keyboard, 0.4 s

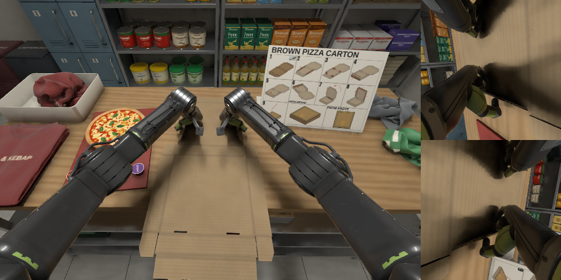R 110 566 566, 54 83 15, -66 31 68, 27, tips 21 17 107, 16 75 107, 6 44 74, -10 40 66, -22 39 59. L -103 566 569, -52 83 18, -70 -30 -65, 28, tips 19 -16 107, 17 -75 107, 6 -44 74, -10 -40 66, -21 -39 60. Base. Head 0 49. Camera 577, 0 75 66, 100 0 0

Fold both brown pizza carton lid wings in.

R> d15 r20 s8 i3 q6 j6 x1 thumb -4 1 -1 L> a16 r21 s7 i3 e6 l6 x1 thumb -3 -1 -1
